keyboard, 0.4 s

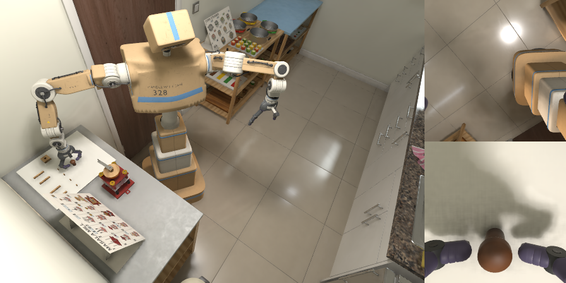R -695 1278 745, 0 100 0, 57 0 82, 39, tips 0 -28 130, 0 27 131. L 363 902 846, 0 100 0, -94 0 -34, 126, tips 0 75 146, 0 -74 147. Base. Camera 1305, 8 79 60, 99 -10 0

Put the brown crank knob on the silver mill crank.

R> f14
